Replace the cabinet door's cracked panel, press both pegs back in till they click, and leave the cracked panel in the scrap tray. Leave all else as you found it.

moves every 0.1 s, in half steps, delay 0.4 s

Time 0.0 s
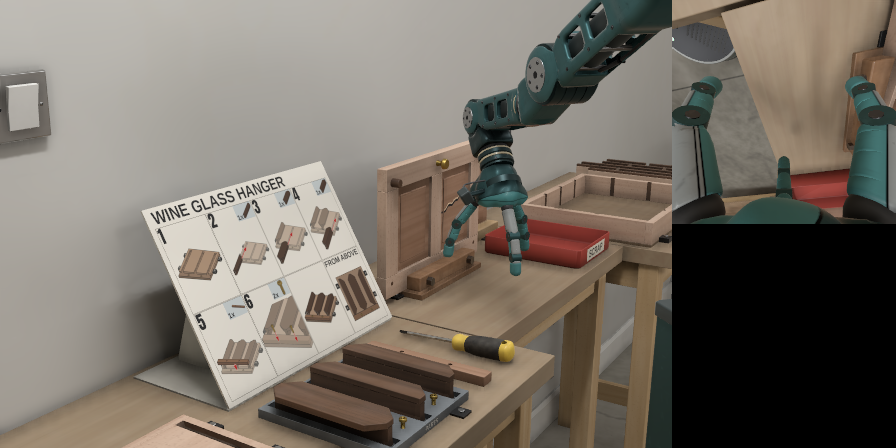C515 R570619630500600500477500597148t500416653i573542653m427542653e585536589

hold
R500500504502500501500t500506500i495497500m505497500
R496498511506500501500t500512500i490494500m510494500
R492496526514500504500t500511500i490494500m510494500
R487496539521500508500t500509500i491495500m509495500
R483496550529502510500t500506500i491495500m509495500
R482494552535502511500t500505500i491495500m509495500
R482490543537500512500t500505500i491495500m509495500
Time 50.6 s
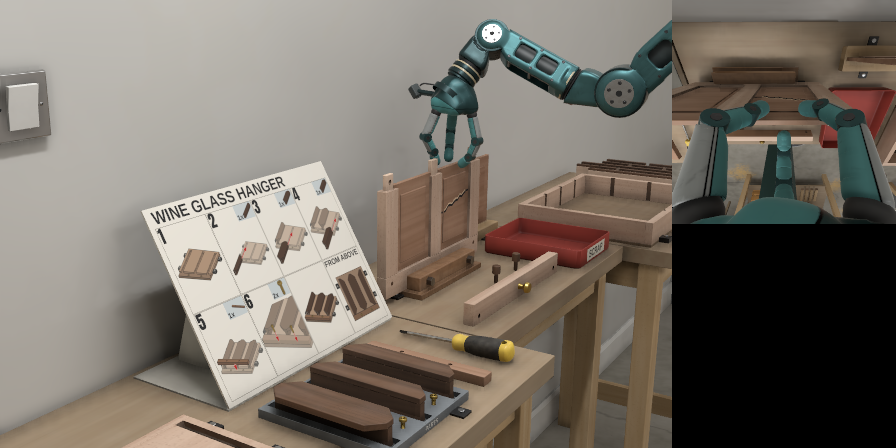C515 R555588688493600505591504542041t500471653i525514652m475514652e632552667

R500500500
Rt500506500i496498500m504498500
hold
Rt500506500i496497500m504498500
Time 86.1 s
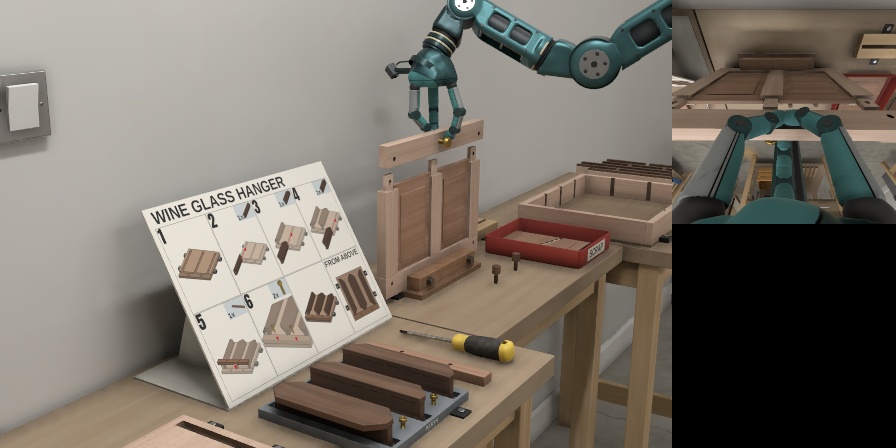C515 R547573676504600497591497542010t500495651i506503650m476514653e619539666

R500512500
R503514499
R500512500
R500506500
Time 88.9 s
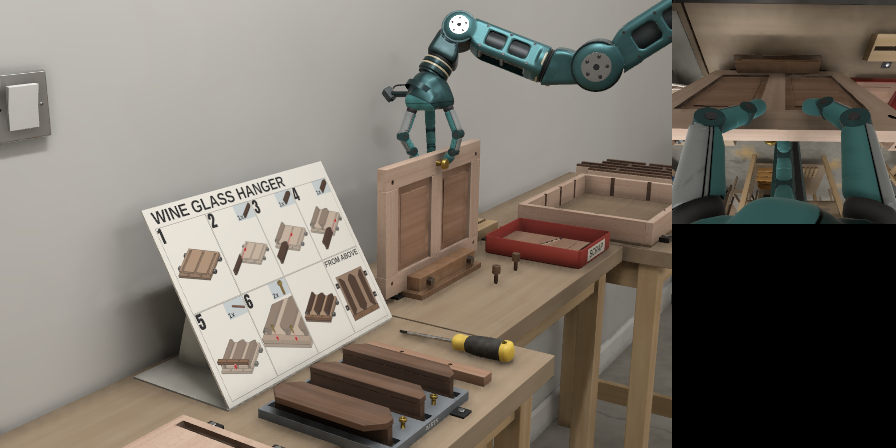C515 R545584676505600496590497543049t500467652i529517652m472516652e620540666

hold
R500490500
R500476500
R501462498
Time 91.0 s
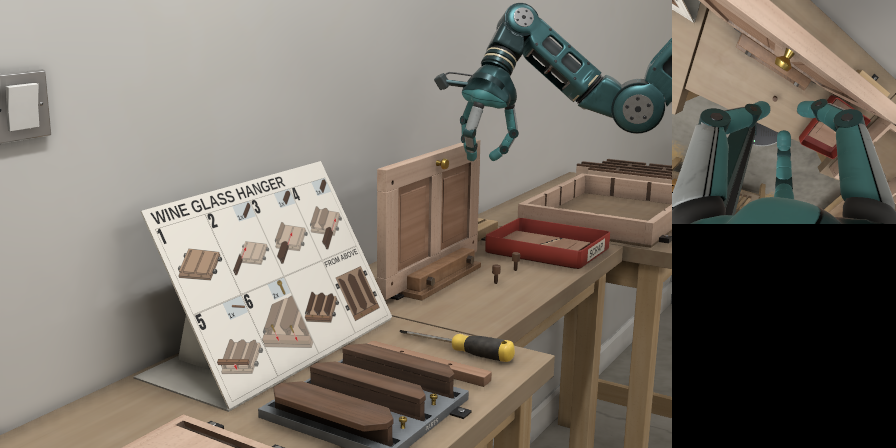C515 R567581665487599509552499586038t500473652i523513652m476514652e638559659

R521576496500470493500t500506498i491495497m508495497
R517578498499478495500t500513494i484491491m516491491
R510580499499488497500t500498502i503502502m497502502
R503576499499494497500t500494503
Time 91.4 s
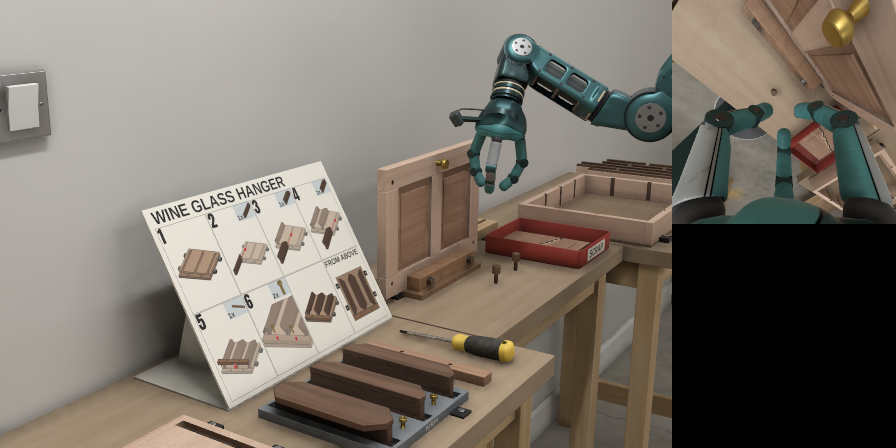C515 R574596664489599508526495596028t500477652i519511652m480511652e643562658

R500564500499498497500i512507506
R499550502498500499500m495503502
R499534502498500499500
R500520500
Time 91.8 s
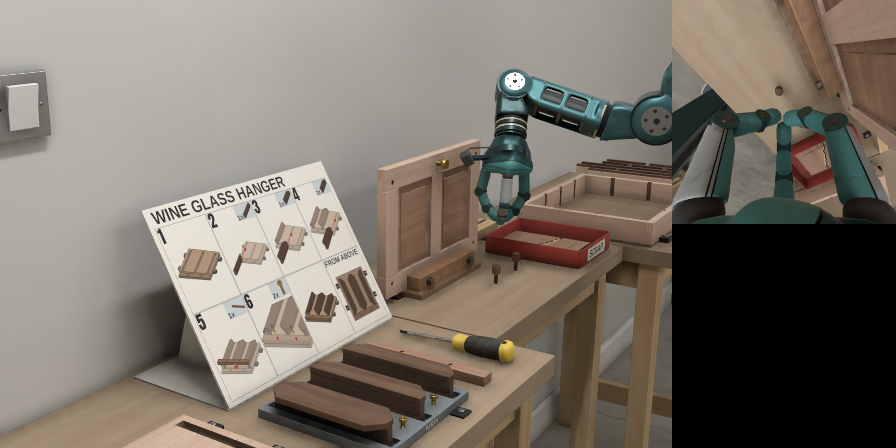C515 R578613663492600506510495599004t500487648i507504647m492505647e646563657

R500510500
hold
hold
hold
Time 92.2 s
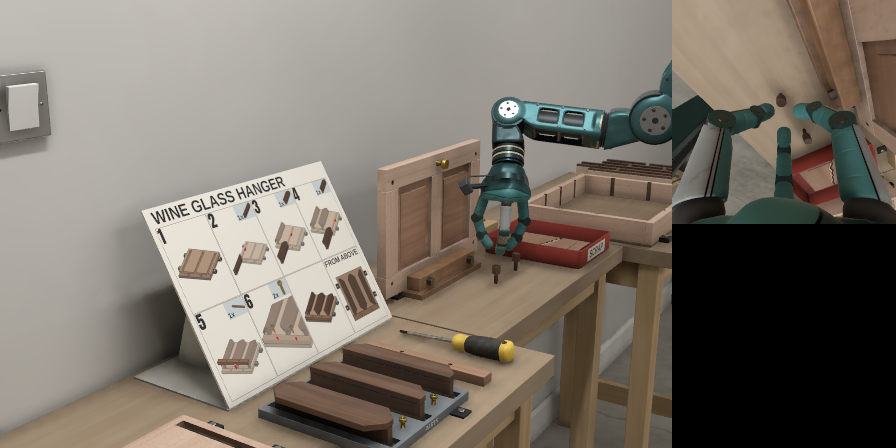C515 R577625663494600504508496600027t500478652i519511653m481511653e645563658

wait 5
R498508499498502496500
R495518497495502493500
R492526498493500492500
R494530499494500494500
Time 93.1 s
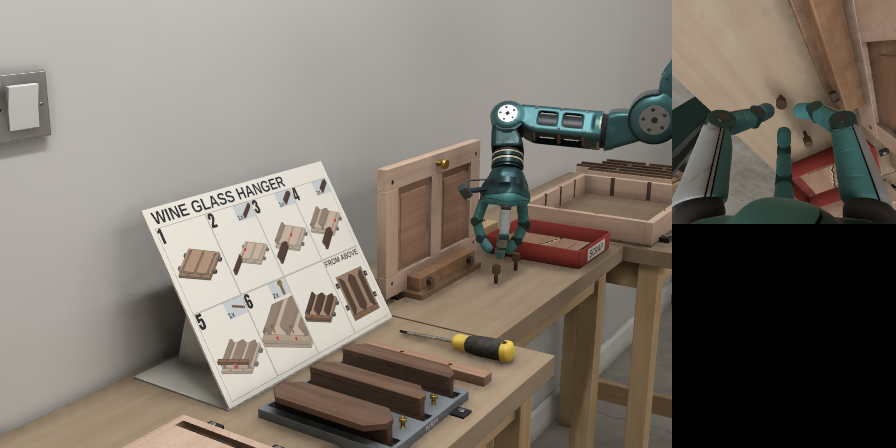C515 R577626663494600504508496600028t500478652i519511653m481511653e645563658

R497528501498500496500
R500520500
R500510500
hold
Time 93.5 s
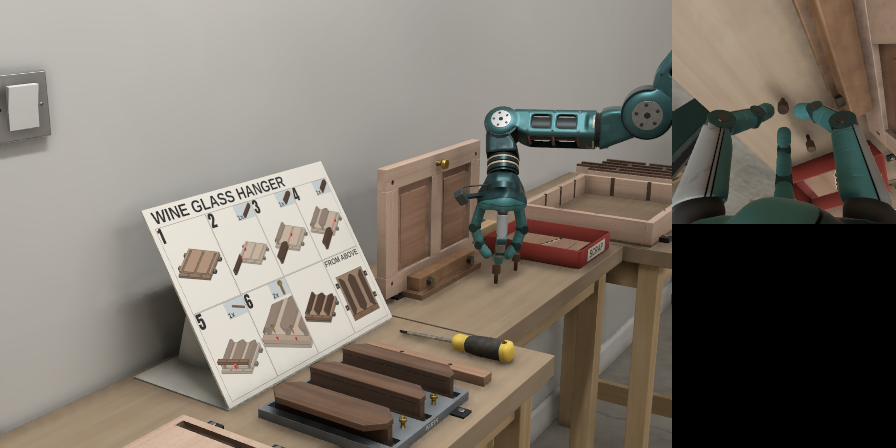C515 R577630663499600501509499600028t500478652i519511653m481511653e641560659

hold
Rt500503500i497498500m503498500
Rt500505500i495497500m505497500
hold
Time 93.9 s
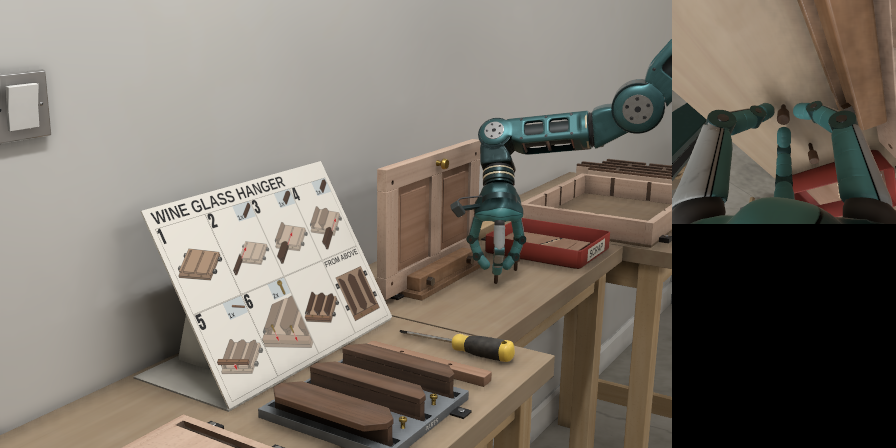C515 R576634663501600500509500600028t500478652i519511653m481511653e638558660

Rt500505500i495497500m505497500
Rt500505500i495497500m505497500
Rt500505500i495497500m505497500
Rt500503500i497498500m503498500
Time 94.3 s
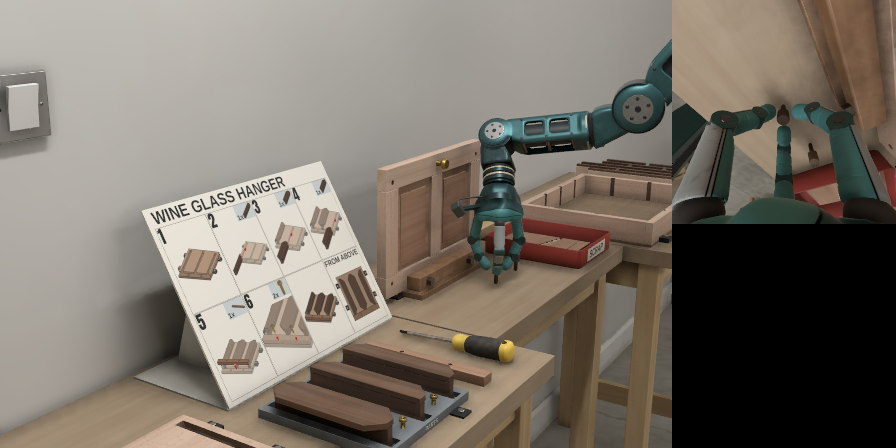C515 R576634663500600500509500600021t500481652i516509653m484510653e638558660

Rt500503498i495497497m505497497
Rt500506496i491495494m509495494
Ri491495494
hold
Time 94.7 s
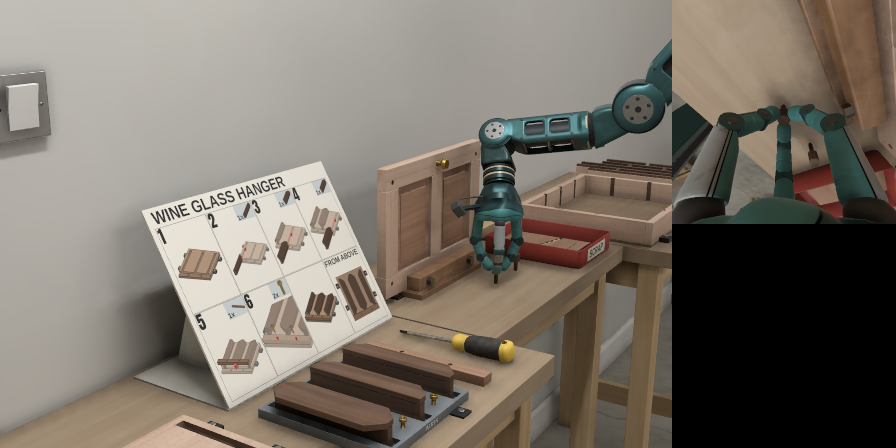C515 R576634663500600500509500600012t500485653i512507654m487507654e638558660

hold
R500488500t500507496i490494494m510494494
R498474499t500513493i482490489m518490489
R500464496501500503500t500518490i477487484m523487484
R497460494503500506500
R491462488509500512500
R484468479515500518500t500517491
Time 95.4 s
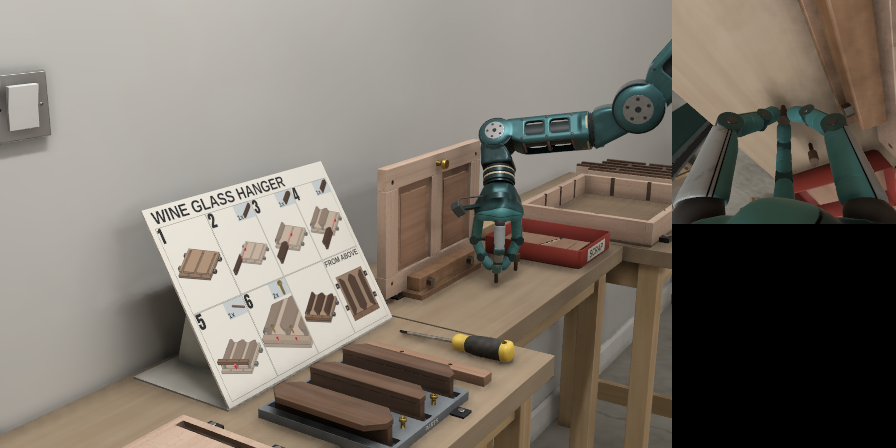C515 R576633663500600500509500600011t500486652i511507652m488507652e638558660

R479472472518500524500
R477468468520500530500
R475466467521500531500
R475466467523500532500
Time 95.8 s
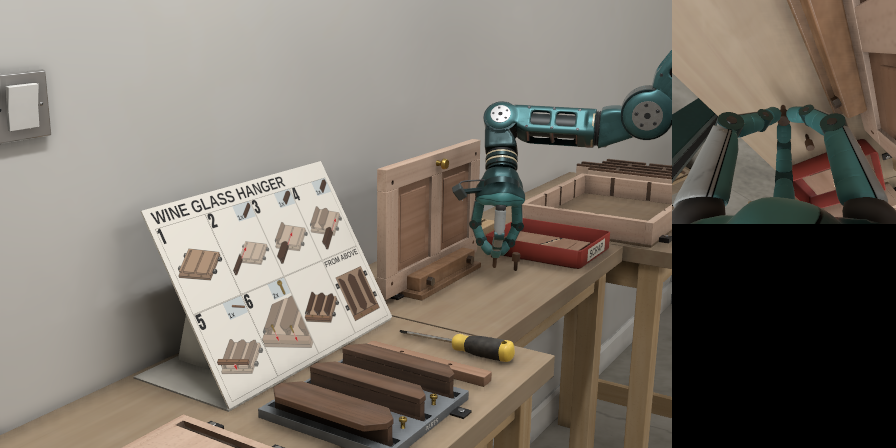C515 R575625661495600503509497600009t500487651i511506652m489507652e642561658

R477468468523500532500
R475468467523500532500
R475468467523500532500
R475468467521500531500
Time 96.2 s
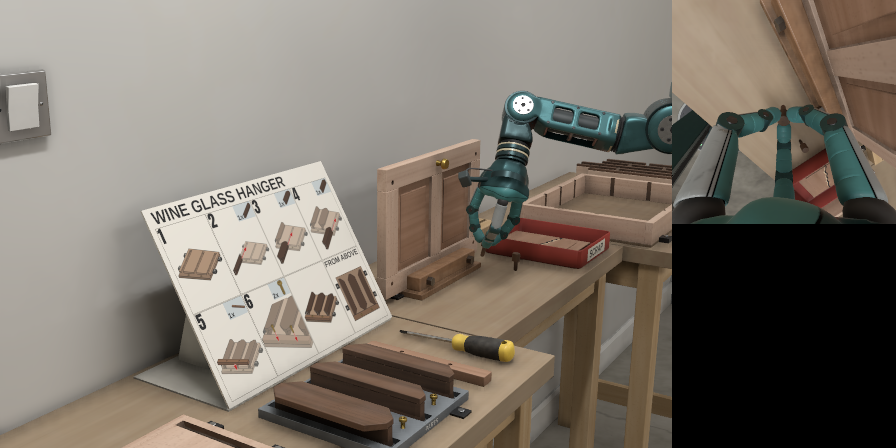C515 R570618655475595518511485598009t500487651i511506652m489507652e651567651

R474468469521500531500
R474468469523500532500
R474468469523500532500
R474468469523500532500
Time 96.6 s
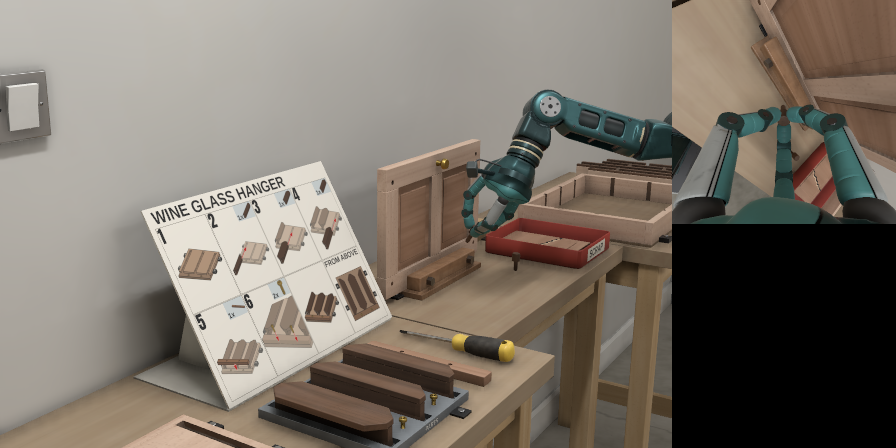C515 R564611649454582533516471594009t500487651i511506652m489507652e658570645

R474470469521498531500
R474470469523498532500
R471470470523500532500
R467472469521500531500
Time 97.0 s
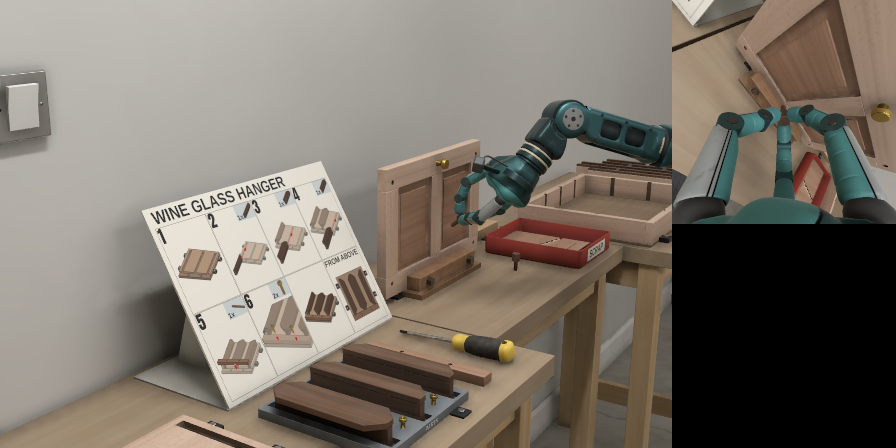C515 R558603642437562546525461589009t500487651i511506652m489507652e663571641

R461474468521500531500
R457476471521500531500
R459478474519500527500
R465484480515498522500
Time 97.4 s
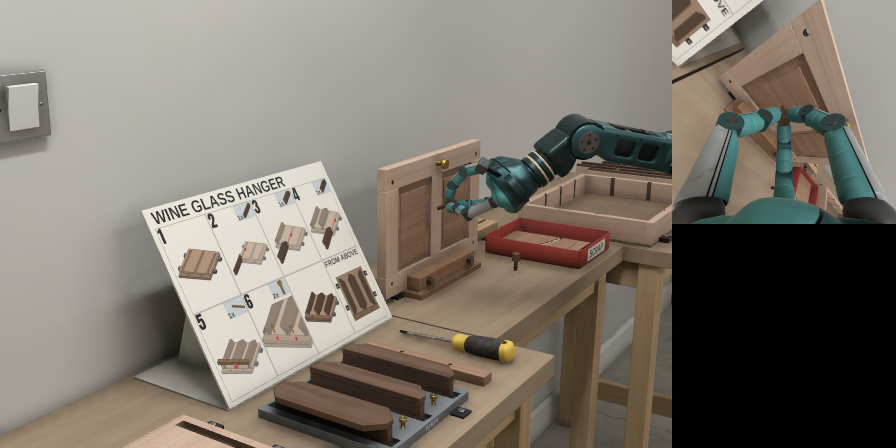C515 R551596636425537554535453581009t500487651i511506652m489507652e664571638

R470488487512498516500
R472490496510500510500
R478494501506500506500
R486498508
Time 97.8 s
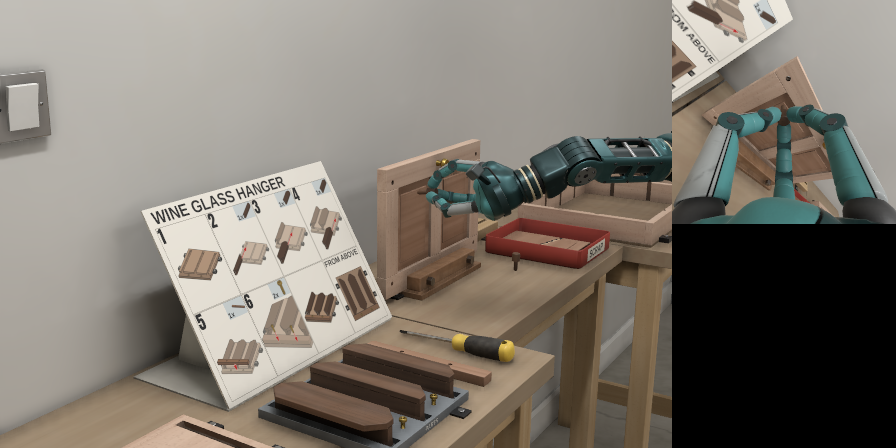C515 R543590629419512558546451574009t500487651i511506652m489507652e658569634

R493500508
hold
hold
hold
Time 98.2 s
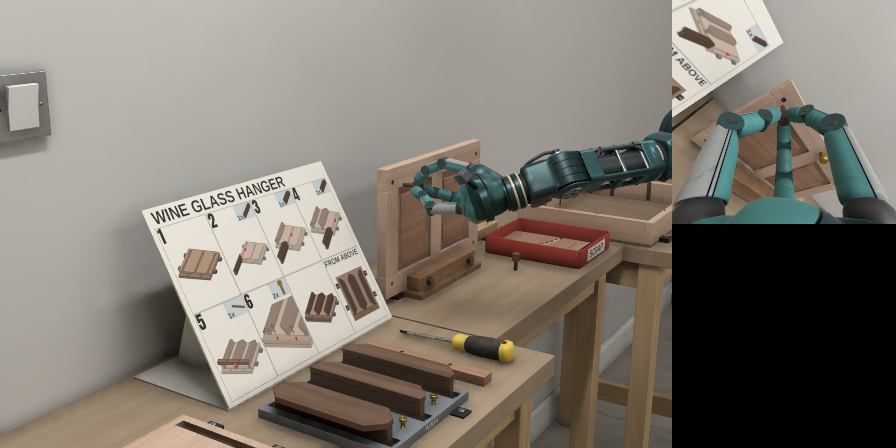C515 R537588628418500558550450571009t500487651i511506652m489507652e653566631

hold
hold
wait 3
R494500503501502503500
R487500506501504503500
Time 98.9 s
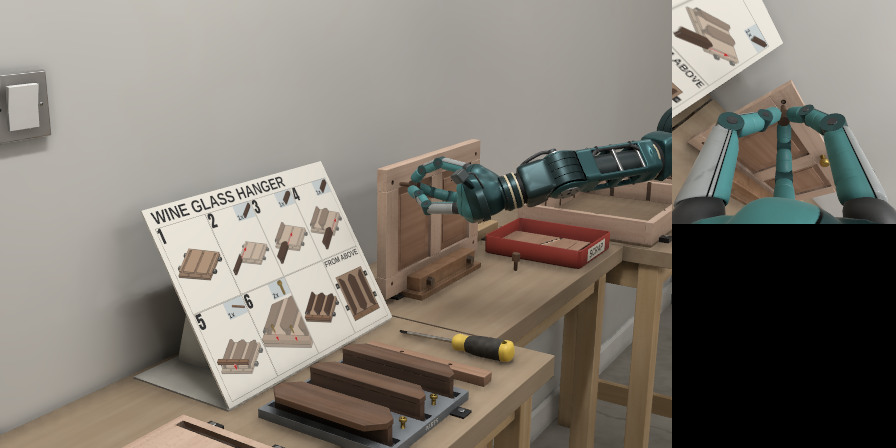C515 R536588629418500558550450571009t500487651i511506652m489507652e652566632

R486500508
R488502509500502500500
R488502509
R489500507
R492498507
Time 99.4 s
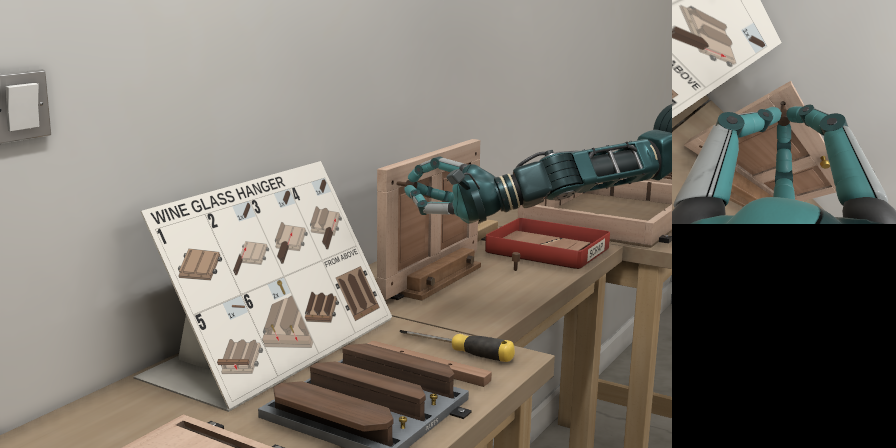C515 R534587629419499559552450570009t500487651i511506652m489507652e650565631

R493500505
R495500504
hold
hold
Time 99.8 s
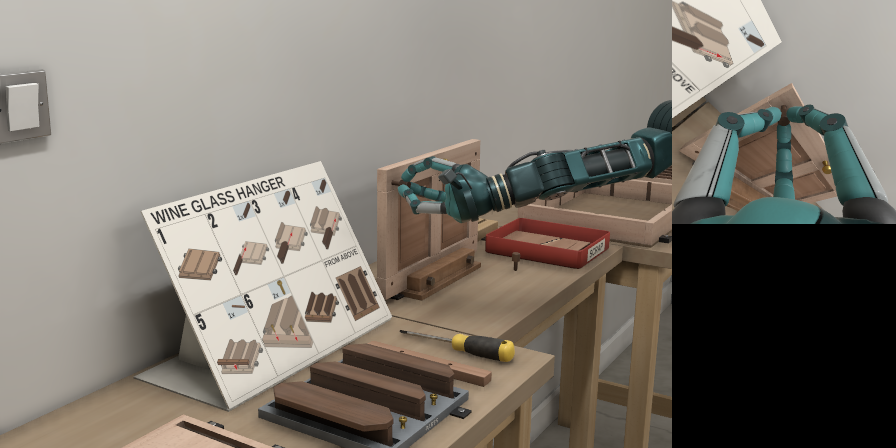C515 R532588631420499559552450569009t500487651i511506652m489507652e648564631

R493500505t500520488i473484479m527484479
R488500509t500531478i462478462m538478463
R483500513t500533476i460477458m540477459
R480500514t500533475i460477458m540477458
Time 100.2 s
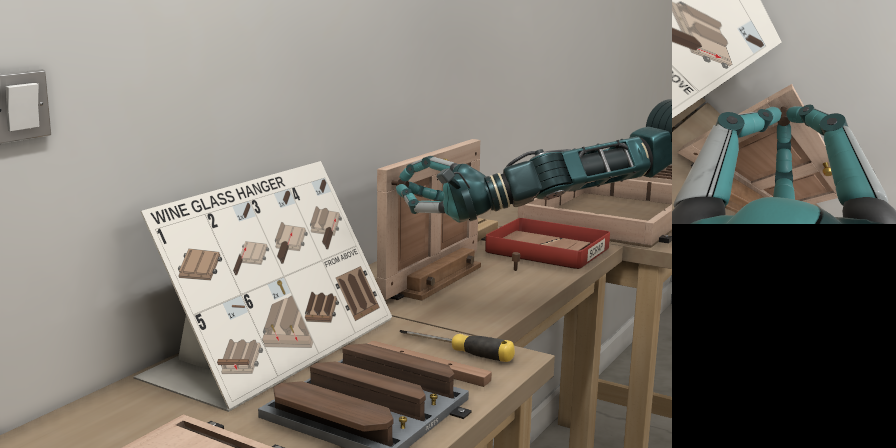C515 R531588632420499559552450569009t500487651i511506652m489507652e647564631

R480500514
R477498517
R476500518
R477500517
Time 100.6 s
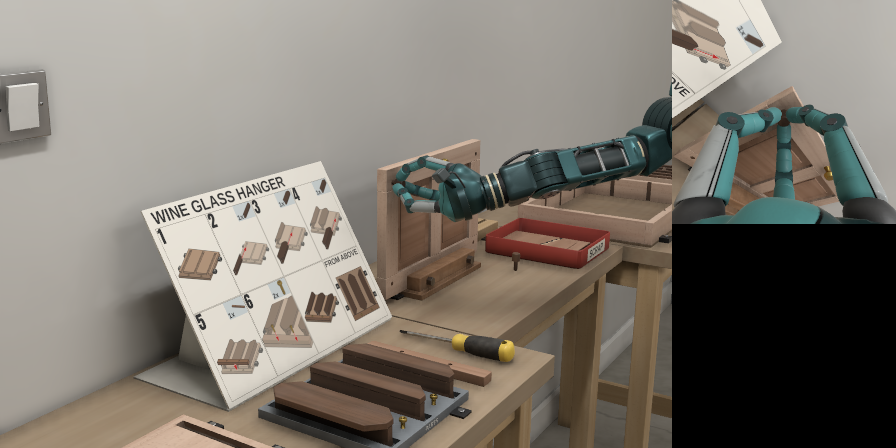C515 R529588633420499559552450569008t500488651i510506651m489506651e645563631

hold
hold
R484500512
R493500505
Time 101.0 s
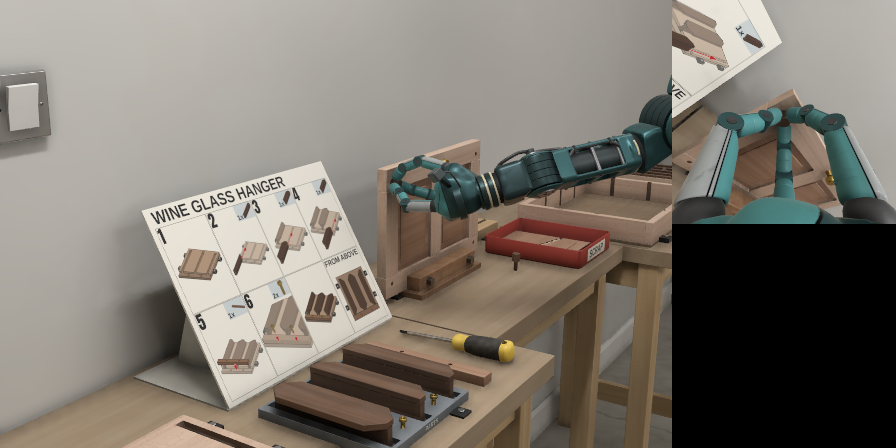C515 R528588634419499559552450569008t500488650i510506651m489506651e643562631

R497500501
R501500498
R503500499
hold
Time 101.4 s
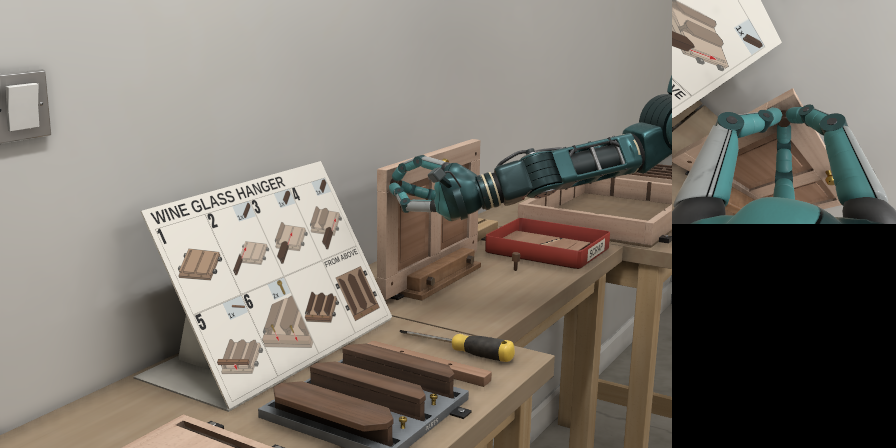C515 R528588634419499559552450569008t500488650i510506651m489506651e643562631

hold
Rt500518490i476486483m524486483
Rt500499500i499500500m501500500
Ri501500500m499500500
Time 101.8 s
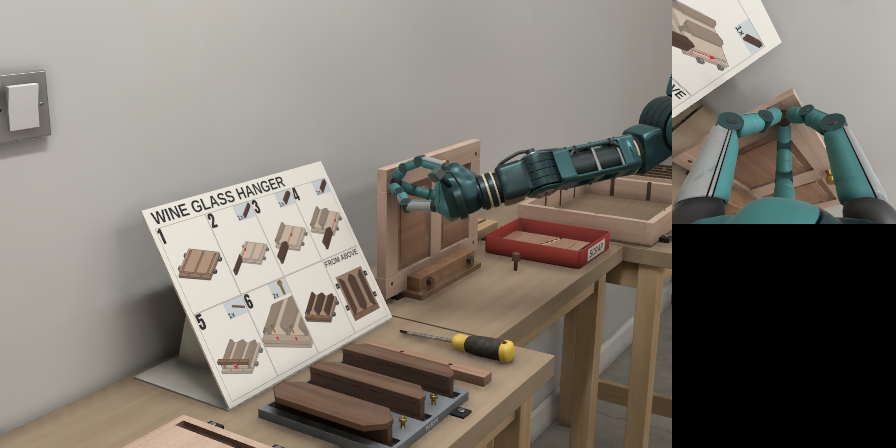C515 R528588634420499559552450569008t500488650i510506651m489506651e644562631

Rt500499500
Rt500499499i501500499m499500499
Rt500498499i501501499m499501499
Rt500497499i502501499m498501499
Rt500498500i502501500m498501500
Rt500500501
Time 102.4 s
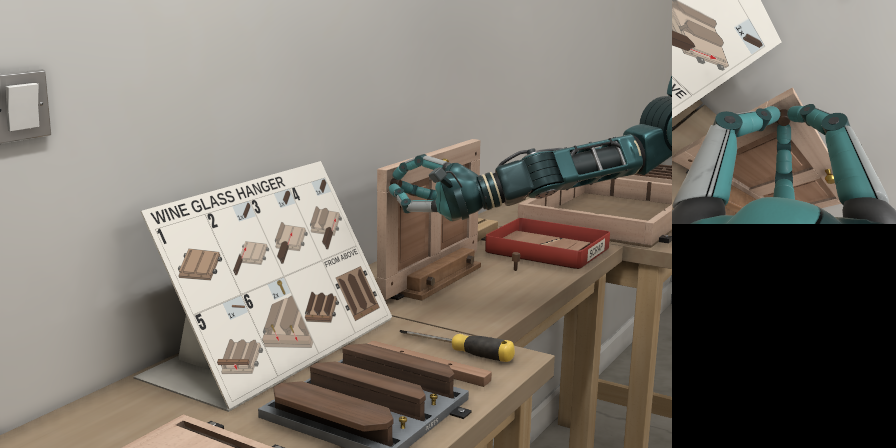C515 R528588634420499559552450569013t500485651i513507652m487508652e644562631

Rt500499501i503502501m498501501
Rt500498501i503502501m497501501
Rt500497501i503502501
Rt500497501m498501501
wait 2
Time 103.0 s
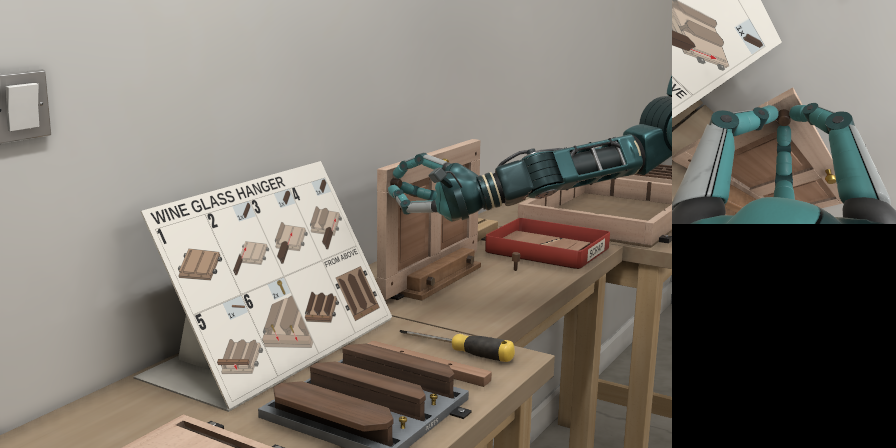C515 R528588634420499559552450569018t500483651i515509651m485509651e644562631

R508500493
R521500487
R533500482498500499500
R541502485496500495500
R544508500493500489500
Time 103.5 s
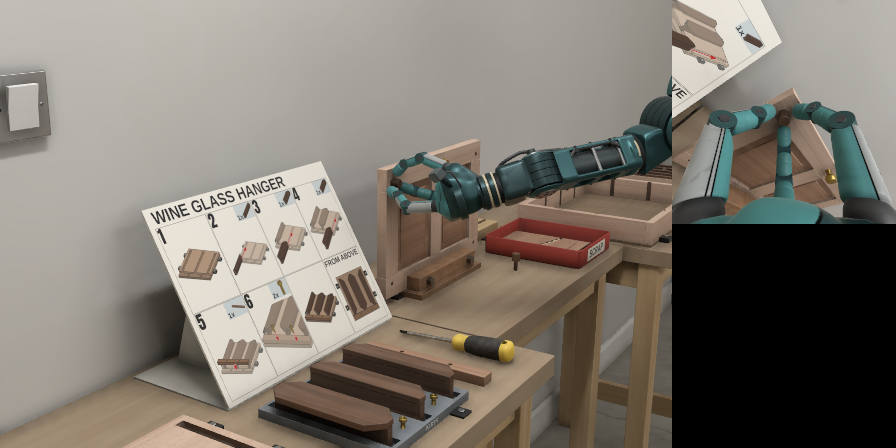C515 R528588634420499559552450569025t500479652i518510652m482510653e644562631

R545514514488500481500
R550518526482500476500
R555522529478498471500
R558524531477498468500
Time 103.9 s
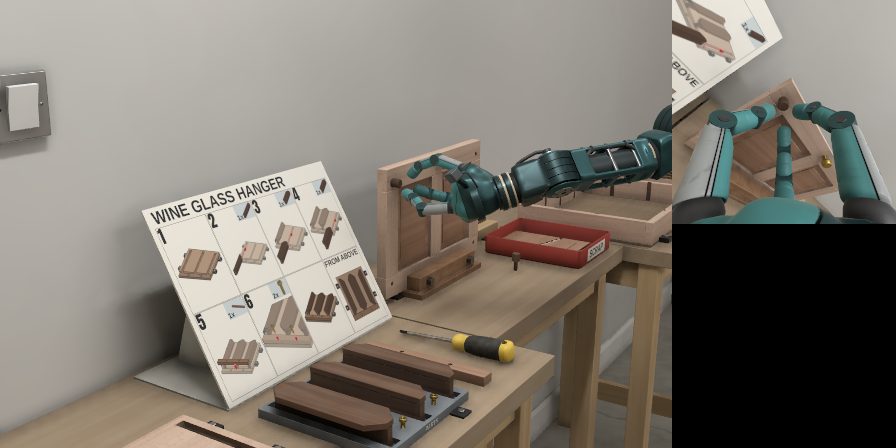C515 R536589631420503559550450571025t500479652i518510652m482510653e650565632

R560524532477498468500t500499500i501501500m499501500
R558526536477498468500
R553530540477500468500
R546532548477500468500
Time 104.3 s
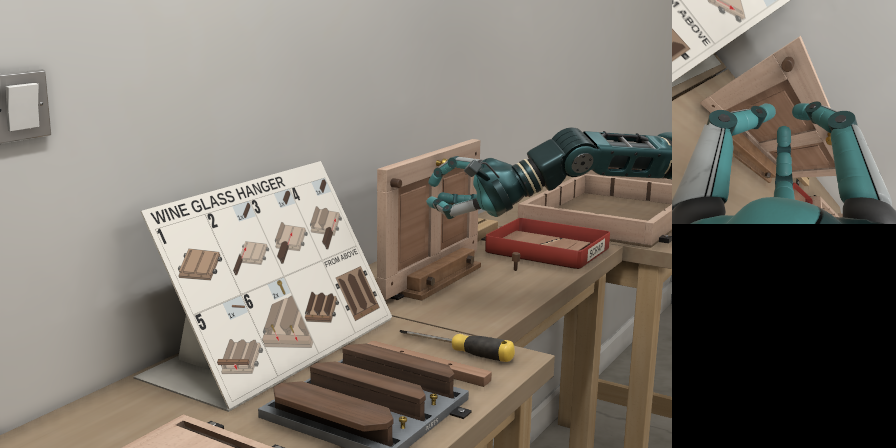C515 R547593636422526556540452578025t500479652i518510652m482510653e661570637

R543534553477500468500
R544534555477502468500
R543534557477502468500
R541536556477500468500
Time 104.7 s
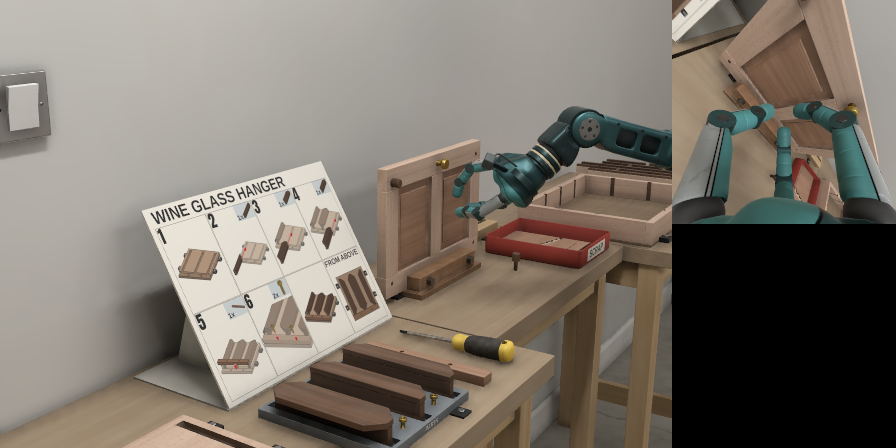C515 R559600644431553549528458586027t500478652i519511652m481511653e668572641

R541536556478500466500
R541536556478502466500
R541536556477502468500
R543536557477500468500
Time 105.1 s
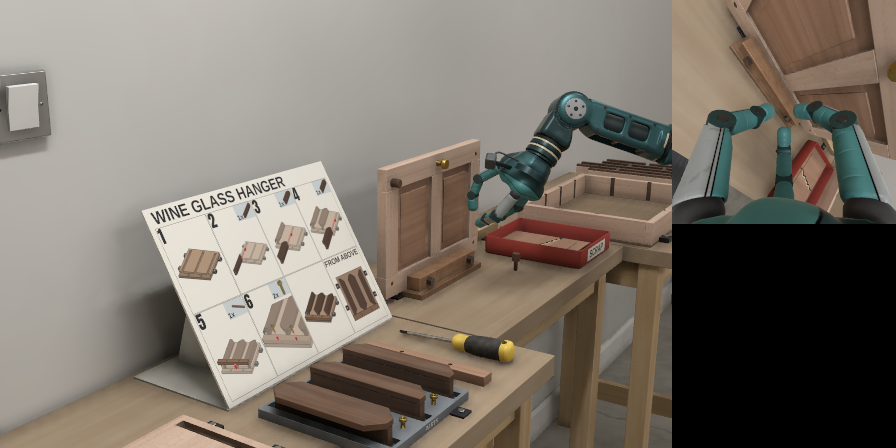C515 R569608656446575537519468593027t500478652i519511652m481511653e668572645

R541536556480500467500
R539532552480500470500
R534528545481500473500
R527524537485502478500
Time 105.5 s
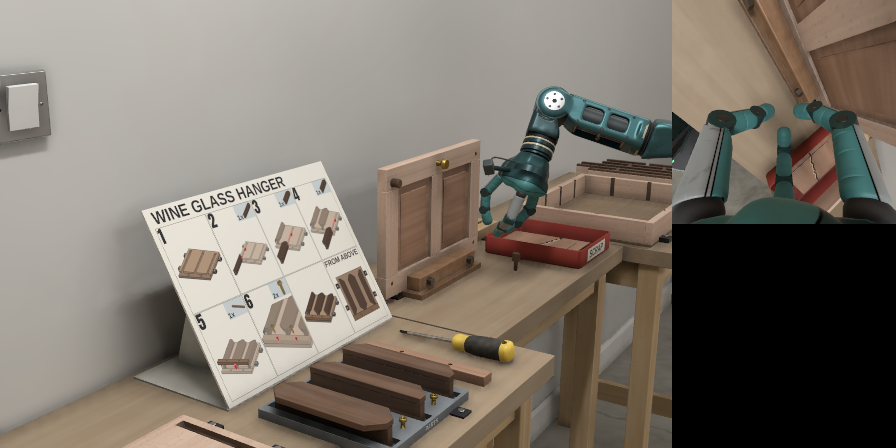C515 R579617668466591523513480597027t500478652i519511652m481511653e663571651

R520518530489502482500
R516512521493500489500
R509508512497500494500
R504504505499500497500
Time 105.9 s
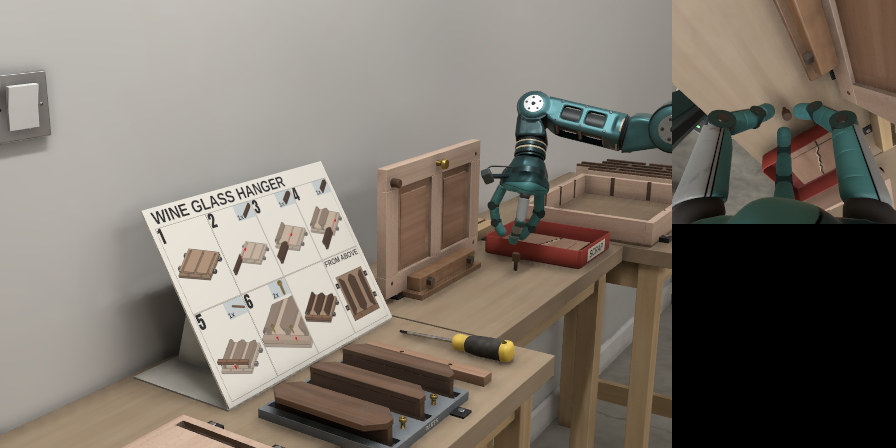C515 R587624678487599509509492599027t500478652i519511652m481511653e656567659

hold
hold
hold
hold
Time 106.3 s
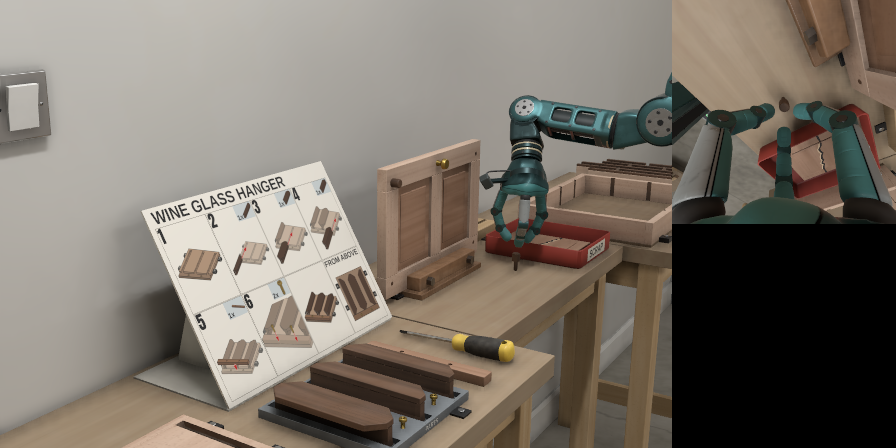C515 R590626682494600504509496600027t500478652i519511652m481511653e652565663

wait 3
R499510502498500496500
R498520503495500493500
R495526504493500492500
R498530503494500494500
R499528502498500496500
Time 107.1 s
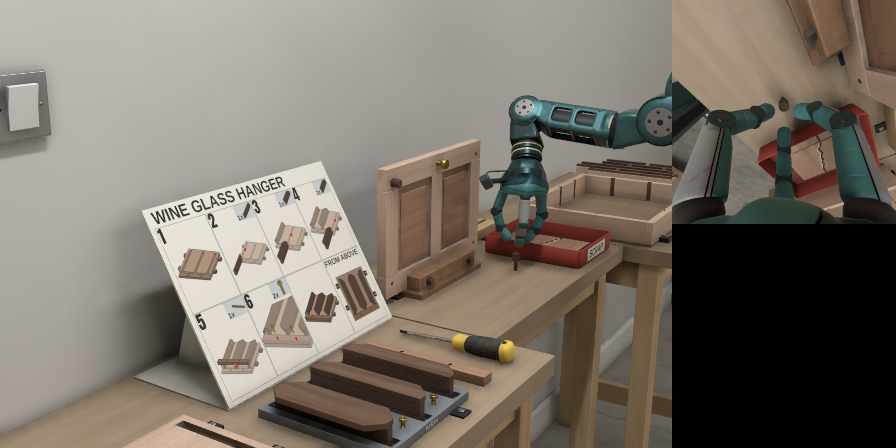C515 R590626682495600504509496600027t500478652i519511652m481511653e652565664

R500520500
R500510500
hold
R500500500
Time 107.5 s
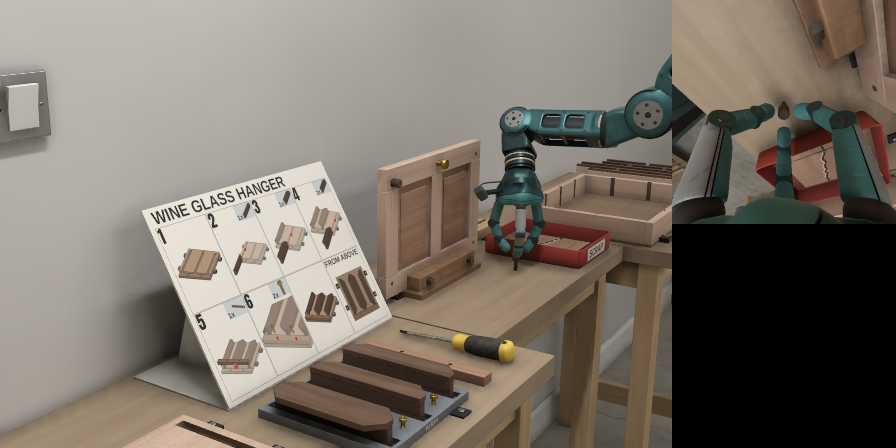C515 R590632682500600500509500600027t500478652i519511652m481511653e647562667

Rt500502500i498499500m503498500
Rt500504500i496498500m505497500
hold
Rt500504500i496498500m505497500
Rt500504500i496498500m505497500
